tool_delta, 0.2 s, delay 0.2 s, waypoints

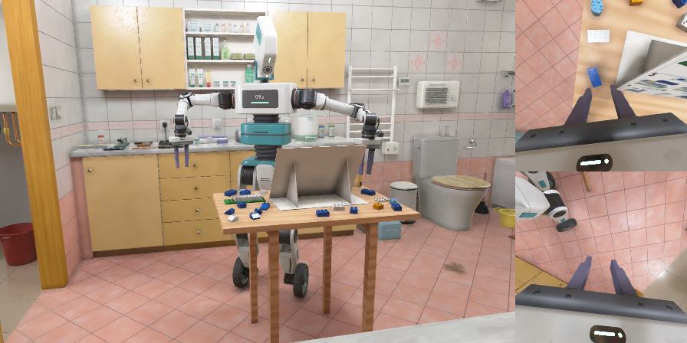R -437 370 2084, 0 100 0, -80 0 -60, 46. L 525 364 1790, -7 100 -3, -86 -8 -50, 46. Base. Camera 475, 0 19 98, 100 1 0

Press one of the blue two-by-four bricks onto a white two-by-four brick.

R500500500500500501500 L508481556499502483500 B500500500
